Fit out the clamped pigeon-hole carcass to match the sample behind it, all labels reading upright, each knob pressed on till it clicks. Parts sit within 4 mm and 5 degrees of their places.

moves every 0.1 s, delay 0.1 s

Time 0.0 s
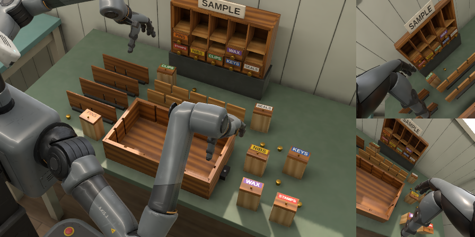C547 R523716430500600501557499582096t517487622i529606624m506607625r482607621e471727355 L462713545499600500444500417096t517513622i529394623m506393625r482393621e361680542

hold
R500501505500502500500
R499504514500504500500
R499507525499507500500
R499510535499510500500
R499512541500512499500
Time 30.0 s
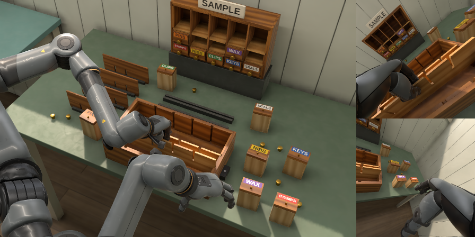C547 R509723388500600500594500534096t517487622i529606623m506607625r482607621e437712313 L482757465505600507451509414001t517463623i524445625m506446624r486457556e407696507

hold
L500501500
L500509500
L500517500
L499520500
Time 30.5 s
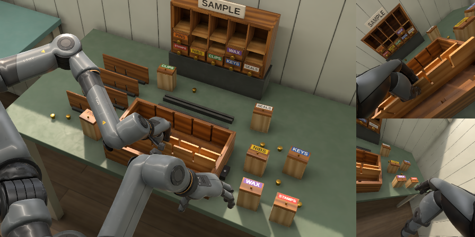C547 R509723388500600500594500534096t517487622i529606623m506607625r482607621e436712313 L481760465504600507450509414001t517463623i524445625m506446624r486457556e407696507

L499519501499500500500t500490497i500506498m500504499
L499513501t500496499i500502499m500501499
L500507500t500501500i500499500m500499500
L500503500t500501500i500499500
Lt500502500i500498500m500498500
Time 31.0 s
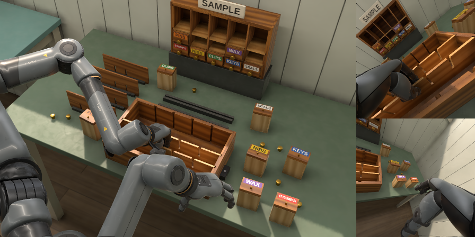C547 R509723388500600500594500534096t517487622i529606623m506607625r482607621e436712313 L481767465505600506450508413004t516465623i524444625m506445625r486457556e407700507

Lt500502500i500498500m500497500
Lt500506500i501493500m500493500r500501502
Lt500507500i501492500m500491500r500501505
Lt500504500r500501505
Lr500501505
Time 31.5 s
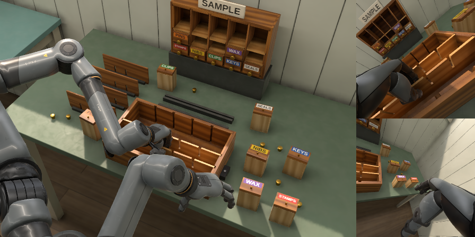C547 R509723388500600500594500534096t517487622i529606623m506607625r482607621e436712313 L481768465504600506450508414017t516471623i525437625m506437624r487459559e407701507

L500498500r500501505
Re500499500 L500488500r500501505e500491500
L499475500e498485503
L499462504e496480505
L499455511
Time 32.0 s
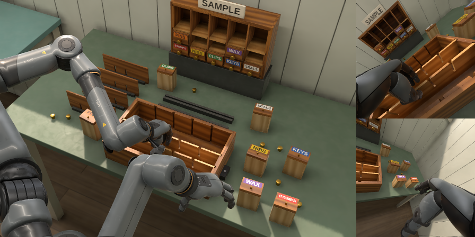C547 R509723388500600500594500534096t517487622i529606623m506607625r482607621e436711313 L481761465504600506450508414020t516471623i525435625m506435625r487460566e407697507

L497463527500500501500
L495478543
L494491552
L494497554e472495529
L494500554e472496526
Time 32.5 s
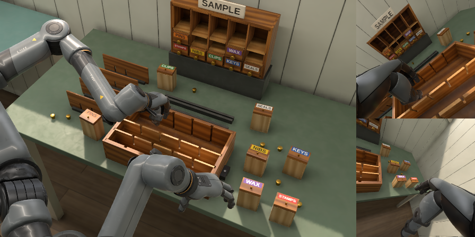C547 R509723388500600500594500534096t517487622i529606623m506607625r482607621e437712313 L479747484504600506450507414020t516471623i525435625m506435625r487460566e398690518

L494500554e471497524
L494500553e472499521
L494499554500499500500e473498518
L493501555
L492502554
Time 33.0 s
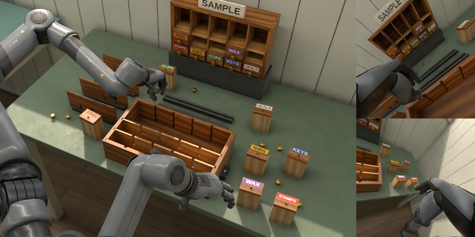C547 R509723388500600500594500534096t517487622i529606623m506607625r482607621e437712313 L476747514504600506451507413020t516471623i525435625m506435625r487460566e383688531

L489503553
L485505552e472500512
L481508550e471500511
L477510547e470502510
L474512546500499500500e469503509
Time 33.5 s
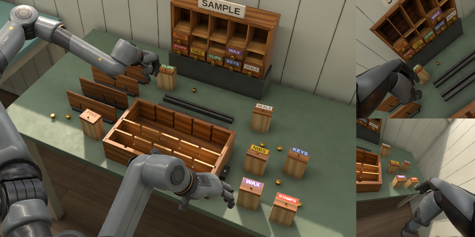C547 R509723388500600500594500534096t517487622i529606623m506607625r482607621e437712313 L468750542503600506451507413020t516471623i525435625m506435625r487460566e367689538

L473513545e470502507
L473513545
L472513545
L472513544500500501500
L474512542
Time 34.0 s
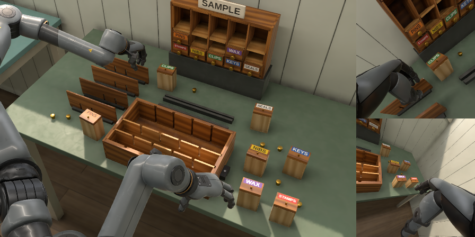C547 R509723388500600500594500534096t517487622i529606623m506607625r482607621e437712313 L453757566503600506451507413020t516471623i525435625m506435625r487460566e351691542

L479510534
L486507524e490499500
L493503512
hold
hold
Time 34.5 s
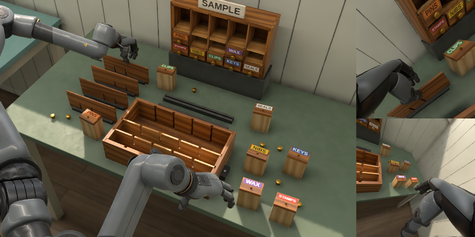C547 R509723388500600500594500534096t517487622i529606623m506607625r482607621e437712313 L445761580502600506451506413020t516471623i525435625m506435625r487460566e344691542

hold
L500507499500499499500t500498500i500503500m500503500
L500515499t500496500i499505500m500505500
L500520500i499505500m500505500
L501520500t500497501i499506500m500505500
L500515500t500497501i499506500m500505500
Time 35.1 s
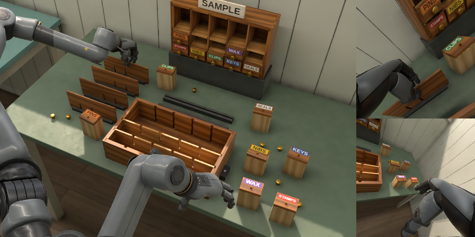C547 R509723388500600500594500534096t517487622i529606623m506607625r482607621e437712313 L445766579503600506452506412013t516468623i525439625m506439625r487460566e345694543

L499510500t500496500i499506500m500505500
L500504500t500494500i499506500m500505500
Lt500494500m500505500
Lt501496498i500503498m500501499
Lt502490496i500506497m500503497r500500498
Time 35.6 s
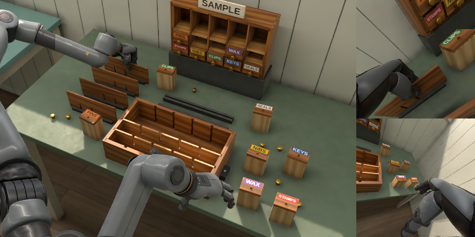C547 R509723388500600500594500534096t517487622i529606623m506607625r482607621e437712313 L445771579503600506452507412003t516465624i524445626m506445625r487460566e346696543

Lt502484494i499508496m500505496r500500497
Lm500506497
L500497500t502485495i499509497r500500497
L500487500r500500497
L500474498500499500500i499510496
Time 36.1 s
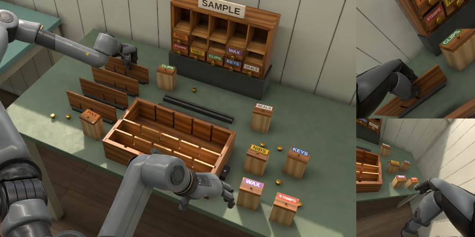C547 R509723388500600500594500534096t517487622i529606623m506607625r482607621e437712313 L445771579503600506452506412001t516463623i524445625m506446624r487460563e346696543

L502461491501495500500r500500497e499482498
L504453482500491500500
L506452475500487500500
L507456469500484500500i499509497r500499498
L508467466500482501500
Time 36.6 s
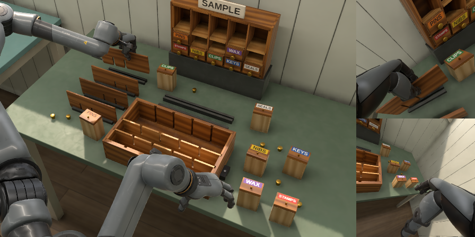C547 R509723388500600500594500534096t517487622i529606623m506607625r482607621e437712313 L447751573503600507463507407001t516463623i524446625m506446624r487460559e346688542

L509478465500481501500
L510489464500481501500i499509496r500499499e532495495
L509496464500480501500e534496493
L509499464500480501500e535500492
L509500463499481501500e536501490
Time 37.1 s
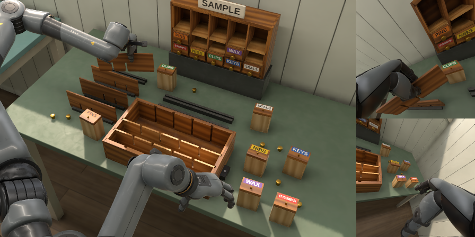C547 R509723388500600500594500534096t517487622i529606623m506607625r482607621e437712313 L451740554501600507497507400001t516463623i524446625m506446624r487458557e360685540

L509500463499481500500e535499488
L509500464500481500500e535492484
L509500464500481501500e535484479
L509499464500481501500e535480475
L508499464500481501500e533481473
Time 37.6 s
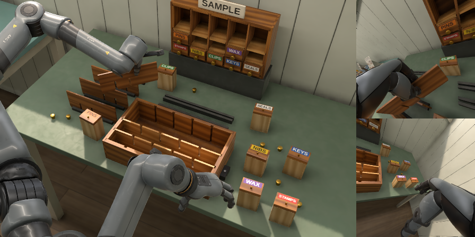C547 R509723388500600500594500534096t517487622i529606623m506607625r482607621e437712313 L456740537499600506529507404001t516463623i524446625m506445624r487458557e378682532

L508499464500481500500e530483472
L508500465499481500500e530485469
L509500465499481500500e528486467
L509499465500481501500e526488465
L508499465500481501500e524490464
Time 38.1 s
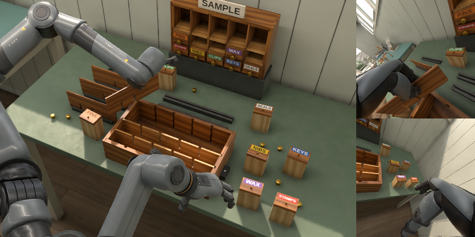C547 R509723388500600500594500534096t517487622i529606623m506607625r482607621e437712313 L461741516496600505564507423001t516463623i524446625m506445624r487458557e394673516

L508500465499481500500e522489460
L507500466499482500500e520483449
L506499473500486500500e515484451
L505498481500490500500e510491463
L502499491499495500500e505497481
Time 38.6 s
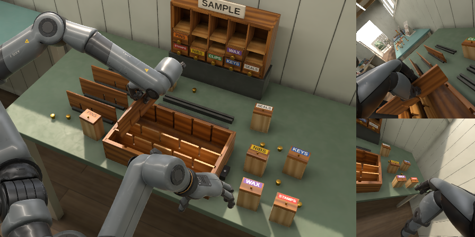C547 R509723388500600500594500534096t517487622i529606623m506607625r482607621e437712313 L465740498494600504585507448001t516463623i524446625m506445624r487458557e405666492

L500500498
hold
L500500501500500500500
hold
hold
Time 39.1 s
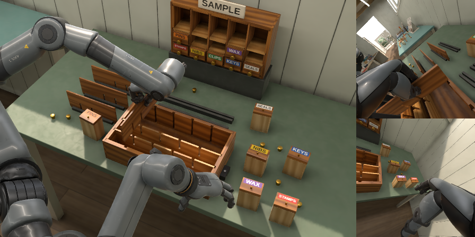C547 R509723388500600500594500534096t517487622i529606623m506607625r482607621e437712313 L465740496494600503588507452001t516463623i524446625m506445624r487458557e407665487

L499504500499498500500
L498509501498497501500e502504500
L498511502497497501500e503504499
L499510501498497501500e503506500
L499509500499498500500e502505500
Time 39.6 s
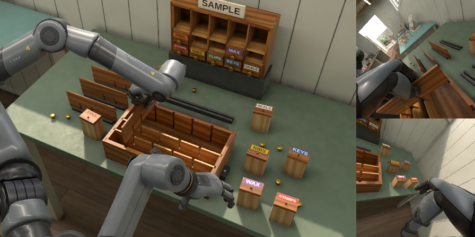C547 R509723388500600500594500534096t517487622i529606623m506607625r482607621e437712313 L465743496493600500589506455001t516463623i524446625m506445624r487458557e408666487

L499508500e501502499
L500507501
L500507500
hold
hold
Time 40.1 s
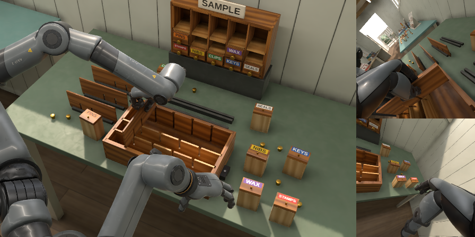C547 R509723388500600500594500534096t517487622i529606623m506607625r482607621e437712313 L465748496493600499590506457001t516463623i524446625m506445624r487458557e409669487

L500500500
hold
L499501500
L499507501
L499514501499501500500
L500520501
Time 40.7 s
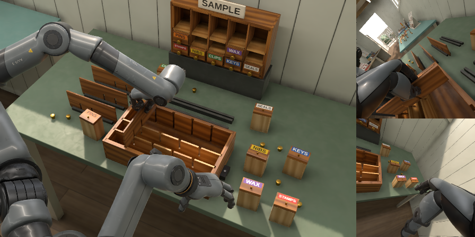C547 R509723388500600500594500534096t517487622i529606623m506607625r482607621e437712313 L465749496493600500590506457001t516463623i524446625m506445624r487458557e409669488

L500524501e505511497
L500527500e506513495
L500526499e506514496
L500522500e505512497
L500518500t502489497i499507498m500505498r500499499
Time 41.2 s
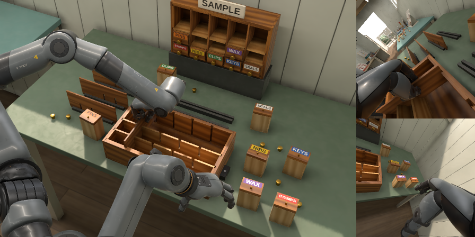C547 R509723388500600500594500534096t517487622i529606623m506607625r482607621e437712313 L465763496493600499590506456001t516463623i524446625m506445624r487458557e412676487

L500512501t501496499i500502499m500502499r500500499
L499507500t500501500i500499500m500499500r500501500
L500502500t500501500r500501501
L500501500t500502500i500498500m500498500
Lt500502500i500498500m500497500
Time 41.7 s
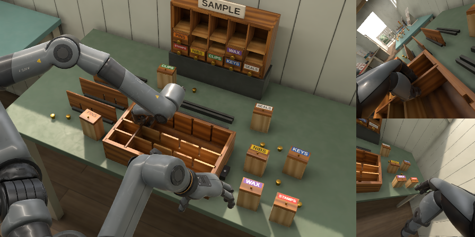C547 R509723388500600500594500534096t517487622i529606623m506607625r482607621e437712313 L465769496493600499589506456005t516465624i524444625m506444624r487458557e413679486

Lt500506500i501492500m500494500r500500501
Lt501506500i501491500m500492500r500501505
Lt501504500r500501505
Lr500501506
L499497500i500499500r500500505
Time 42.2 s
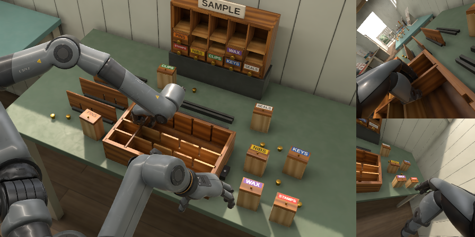C547 R509723388500600500594500534096t517487622i529606623m506607625r482607621e437712313 L465769496493600499589506456019t517471624i525435625m506436624r487459562e413680486

L500486500
L499473502r500500502
L493461508500504500500
L485456515500508500500e480458508
L479456523500512499500e473453510
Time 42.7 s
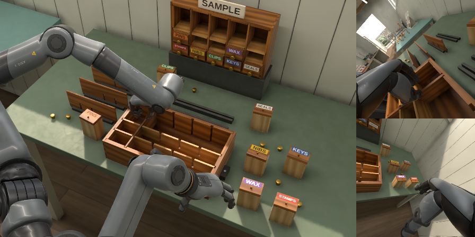C547 R509723388500600500594500534096t517487622i529606623m506607625r482607621e437712313 L463756498493600499588505452020t517471624i525435625m506435624r487460566e410672488

L474459528499515500500
L472460530499517500500
L473461530500517500500
L473461530500516500500
L472462531500516500500e455471512
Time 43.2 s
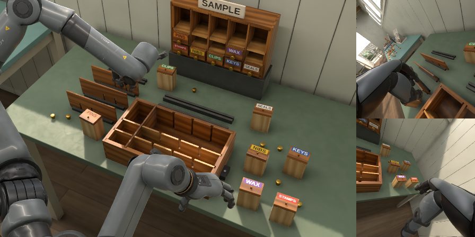C547 R509723388500600500594500534096t517487622i529606623m506607625r482607621e437712313 L449734514495600500570504429020t517471624i525435625m506435624r487460566e391648496

L470467532500517500500e451477516
L469473534500518500500e446490531
L468482535500519500500e443505544
L468490536500519500500e441518548
L468496537500519500500e440527544
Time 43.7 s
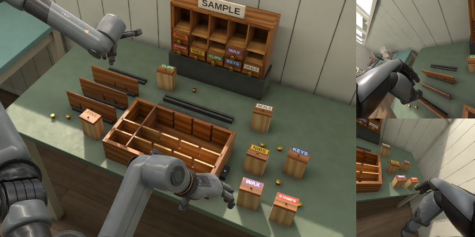C547 R509723388500600500594500534096t517487622i529606623m506607625r482607621e437712313 L433720532495600501542503409020t517471624i525435625m506435624r487460566e363640510

L468500536499519499500e440533537
L468501534499519499500e439540531
L467502534500519499500e440544523
L467502536500519499500e442545513
L467502536500519499500
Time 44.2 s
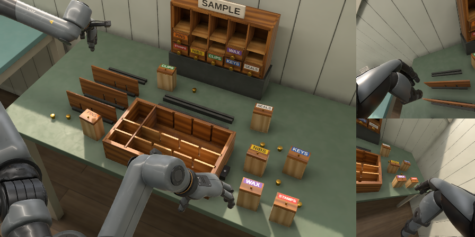C547 R509723388500600500594500534096t517487622i529606623m506607625r482607621e437712313 L415720551497600501507501400020t517471624i525435625m506435624r487460566e330659529

L467503536500518500500
L468503535500519500500
L468503535500519500500
L467502536500519499500
L467502536500519499500
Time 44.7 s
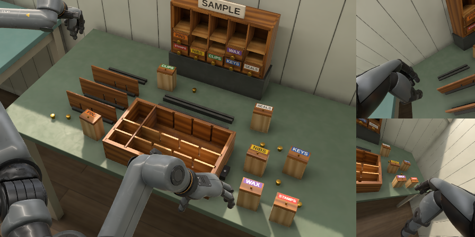C547 R509723388500600500594500534096t517487622i529606623m506607625r482607621e437712313 L400721568498600501475500403020t517471624i525435625m506435624r487460566e304680527

L468503535500519500500e478525486
L469503534500519500500
L470502533499518499500
L475502527500515499500
L483501518500510500500
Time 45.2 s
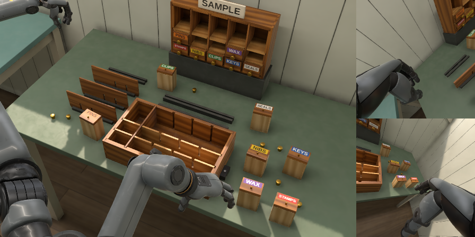C547 R509723388500600500594500534096t517487622i529606623m506607625r482607621e437712313 L381722588500600500441500419020t517471624i525435625m506435624r487460566e293692520

L492500508500505500500
hold
L501500500
hold
hold
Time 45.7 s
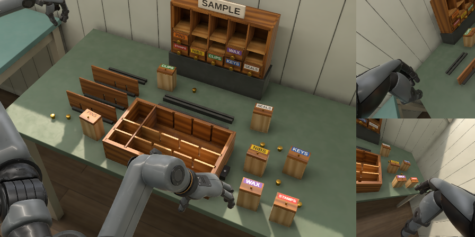C547 R509723388500600500594500534096t517487622i529606623m506607625r482607621e437712313 L378723592500600500436500423020t517471624i525435625m506435624r487460566e292693519

R500500501
R501500503501499499500
R503500505502497498500
R504500507503496497500
R505499510503495496500
R506498513504493495500
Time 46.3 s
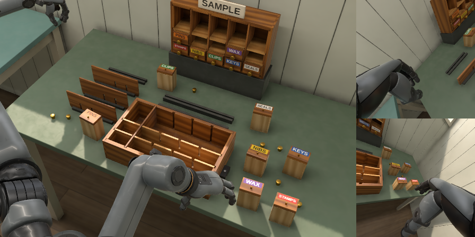C547 R510723390502600503593497537096t517487622i529606623m506607625r482607621e437712313 L378723592500600500436500423020t517471624i525435625m506435624r487460566e292692519

R507498515505492494500
R508498518506491492500
R509496520507490491500
R508495522508489490500
R508493524508488489500e502504502
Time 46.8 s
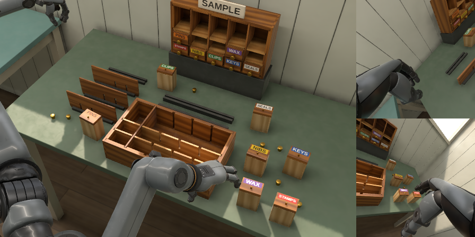C547 R514722398512599512586484549096t517487622i529606623m506607625r482607621e438715314 L378723592500600500436500423020t517471624i525435625m506435624r487460566e292692519

R507492526509488487500e501504502
R506490528510487486500
R504488529510486484500
R503485529511486483500e503509504
R501483530512485481500e503508504
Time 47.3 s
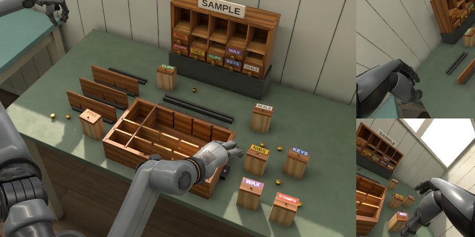C547 R519716414531589534563454562096t517487622i529606623m506607625r482607621e439718315 L378723592500600500436500423020t517471624i525435625m506435624r487460566e292692519

R498481530513485480500e503510504
R494479529514486479500e503512505
R491477527514486477500e504511506
R488474526515486475500e504510505
R485473523516487473500e505511507
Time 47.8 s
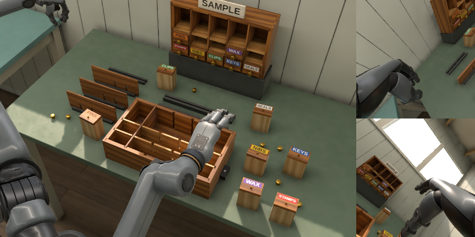C547 R518705430547565560527425560096t517487622i529606623m506607625r482607621e441723318 L378723592500600500436500423020t517471624i525435625m506435624r487460566e292692519

R481473519516489470500e506513509
R479472517515491464500e507512509
R476475516511494455500e511512513
R478481516506500449500e513513516
R481492518500505448500e513512517
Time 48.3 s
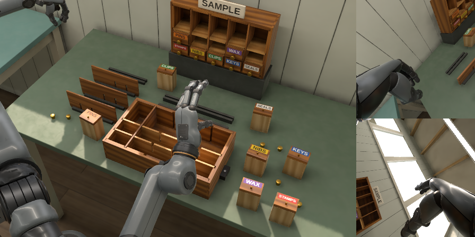C547 R507687442557507582458417536096t517487622i529606623m506607625r482607621e445729323 L378723592500600500436500423020t517471624i525435625m506435624r487460566e292692519

R486500520495508450500e513509516
R489507523492510452500e514507517
R489510525491511452500e514506517
R488512528491510452500e514505518
R484513532492508451500e515504520
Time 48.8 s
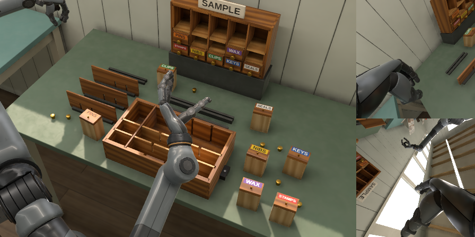C547 R498685453552458574415484551096t517487622i529606623m506607625r482607621e452735332 L378723592500600500436500423020t517471624i525435625m506435624r487460566e292692519

R478514537493505449500e518503525
R469513543494501447500e521502530
R457511549496496445500e524499537
R445508551498490445500e525494542
R438507549500486448500e525489545 Le500502501
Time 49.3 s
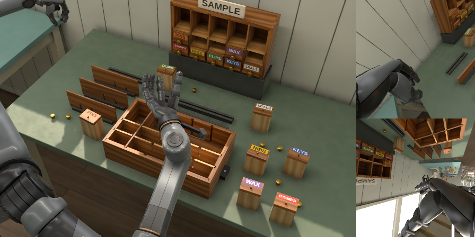C547 R481690474503435576444562555096t517487622i529606623m506607625r482607621e462737347 L378723592500600500436500423020t517471624i525435625m506435624r487460566e292692519

R436508545501484451500e524484546 L499500500
R437512539501482452500e522480546
R440516534500482453500e519476546
R445520529501482454500
R452523525501482454500
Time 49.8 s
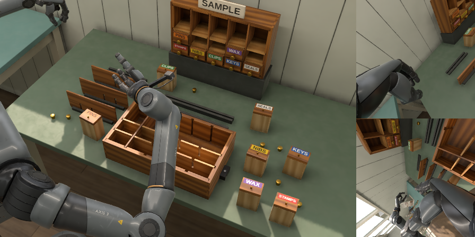C547 R444698496430465563502586551096t517487622i529606623m506607625r482607621e474730372 L378723592500600500436500423020t517471624i525435625m506435624r487460566e292693519

R460526522500482455500
R468527519500483457500
R475527516499483458500
R483526513499484460500
R490523511499486462500
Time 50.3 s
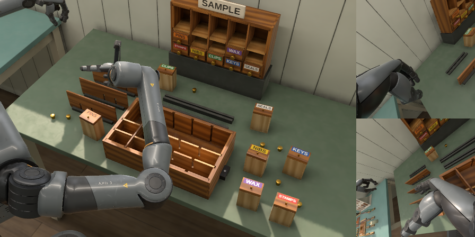C547 R422715507412533534548562562096t517487622i529606623m506607625r482607621e477713393 L378723592500600500436500423020t517471624i525435625m506435624r487460566e292693519

R496520510498487463500
R502517509497488465500
R505514508497489468500
R508510508498490470500e491478521
R510506507498492473500
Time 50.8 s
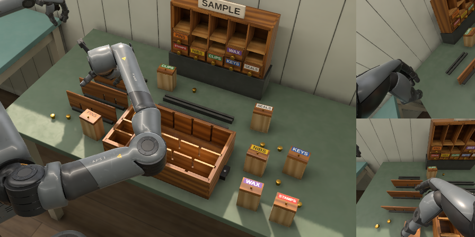C547 R422729511447583514561526575096t517487622i529606623m506607625r482607621e475697407 L378723592500600500436500423020t517471624i525435625m506435624r487460566e292693519

R511503506498493476500
R511501506498494478500
R510499505498495481500
R509498504498497484500
R507498503498497487500
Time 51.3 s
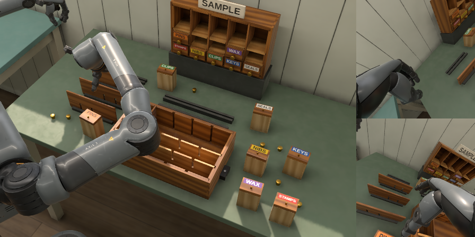C547 R429731515486599507557502582096t517487622i529606623m506607625r482607621e470687414 L378723592500600500436500423020t517471624i525435625m506435624r487460566e292693519

R505498502499498490500
R504498501499499494500
R503499501500499497500
hold
hold
